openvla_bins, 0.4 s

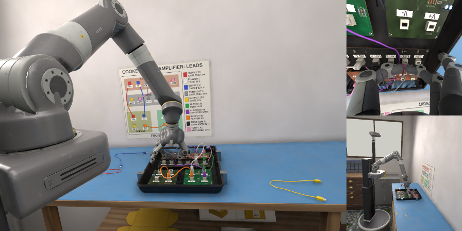R -5 206 937, 0 89 46, -99 -5 9, 4, tips 0 -15 159, 30 94 176, 0 12 160, -30 95 177. Base. Camera 437, -8 -98 -19

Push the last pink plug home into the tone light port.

127 119 126 128 128 128 0 128 127 128 128 128 128 128 130 128 128 128 128 128 128 128
